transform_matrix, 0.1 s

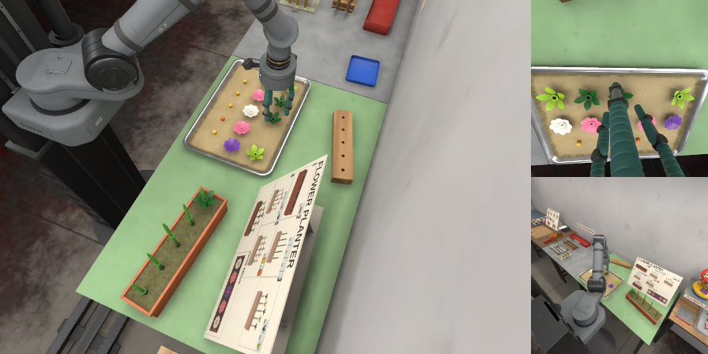R 509 306 56, 0 1 -100, 69 -73 -1, 63. Base. Camera 715 -353 871, -15 45 -88, 93 37 3
matrix: 0.725 0.688 0.001 0.509 0.688 -0.725 0.009 0.306 0.007 -0.006 -1.000 0.056; gripper: 0.063
base: 0.000 0.000 0.000

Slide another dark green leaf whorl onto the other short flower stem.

matrix: 0.725 0.688 0.001 0.509 0.688 -0.725 0.009 0.306 0.007 -0.006 -1.000 0.054
